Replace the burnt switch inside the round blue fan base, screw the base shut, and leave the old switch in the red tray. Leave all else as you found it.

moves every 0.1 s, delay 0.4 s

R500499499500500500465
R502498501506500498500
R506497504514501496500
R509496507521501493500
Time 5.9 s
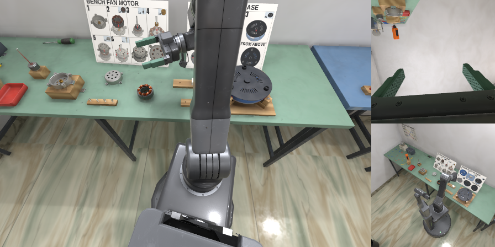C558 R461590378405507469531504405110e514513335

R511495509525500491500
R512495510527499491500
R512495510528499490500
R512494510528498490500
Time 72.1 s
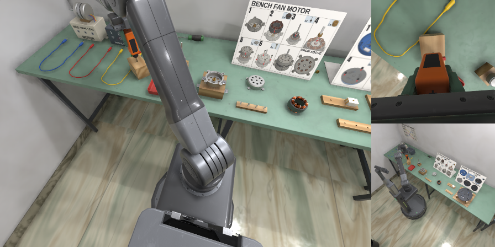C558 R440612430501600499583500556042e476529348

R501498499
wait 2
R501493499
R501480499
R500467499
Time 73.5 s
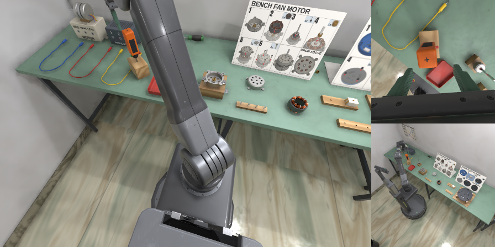C558 R445590428502600501583498556075e480524344

R552497485506500496500
R553498484506501496500
R553498484506500496500
R552497485506500496500
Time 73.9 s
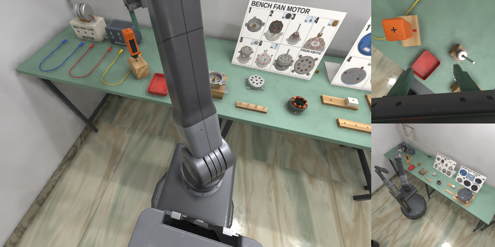C558 R466588422506599510583490555075e491515332

R552497485506500496500
R552498484506500497500
R553497484506500497500
R553497485506500496500
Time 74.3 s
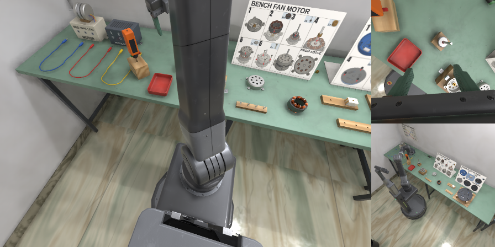C558 R491588415512597520582479553075e504507316

R552497485506500496500
R551498485506501496500
R552498485506501496500
R552498485505500496500
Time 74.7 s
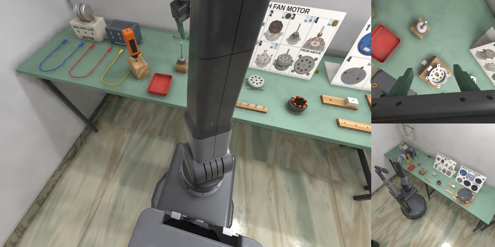C558 R511587409516595528581472551075e510505306

R552497485506500496500
R552497486506500496500
R552497486506500496500
R551498486506501496500
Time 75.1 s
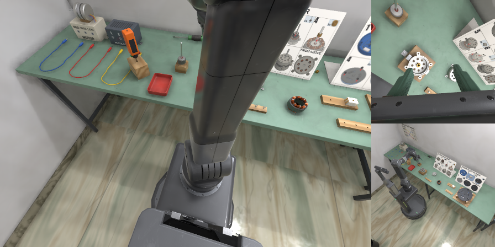C558 R533586402521591536579463548075e514504295

R550497485506501496500
R543497488505500497500
R533498491503500498500
R521499495502501498500
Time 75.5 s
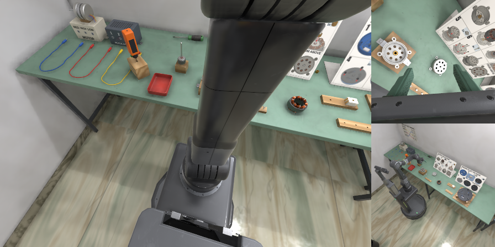C558 R556585396525586544577455545075e514504288

R509499498
hold
hold
hold
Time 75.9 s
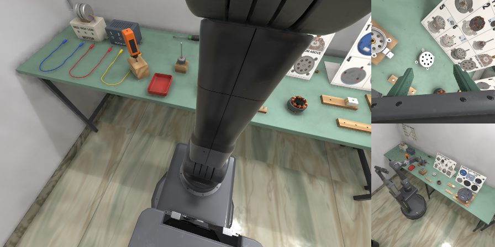C558 R573584390529582549575449541075e513504287

R500500500
hold
R499501501
hold
hold
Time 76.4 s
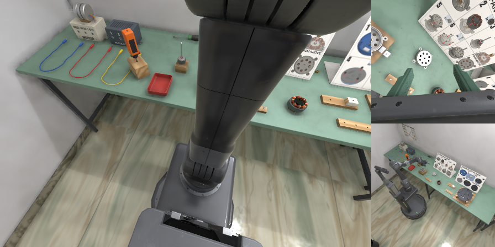C558 R573584390529582549575448541075e513504286

R500500500
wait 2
B500497500
B500491500
B500484500
B500476500
B500469500
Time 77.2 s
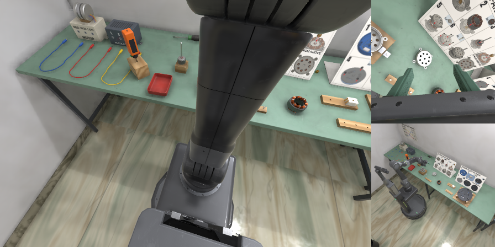C558 R573585390529582549575448541075e513504287

B500463500
B500458500
B500452501
B500447501
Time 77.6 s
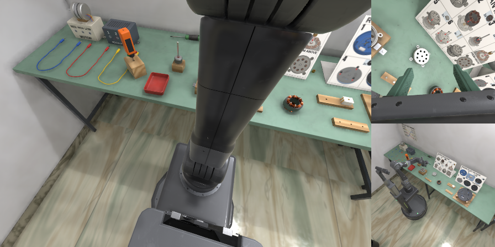C558 R573585390530582549575448541075e514504287

B500442500
B500438500
B500434500
B500431500
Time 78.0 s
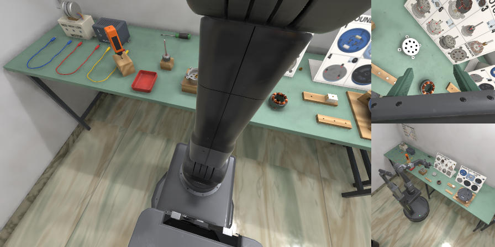C558 R573585390530582549575448541075e514504287

B500429500
B500428501
R500500500 B500428501
B500428500
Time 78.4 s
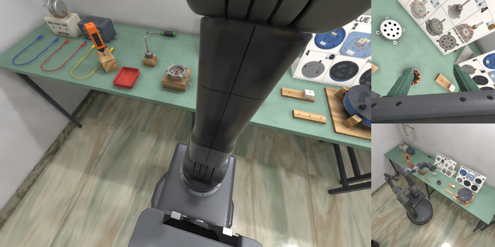C558 R573585390529582549575448541075e513504287

B500428500
B500429500
B500432501
B500435501
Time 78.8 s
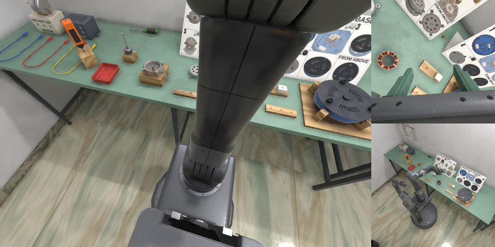C558 R573585390529582549575448541075e513504287

B500438500
B500442500
B500446500
B500451500
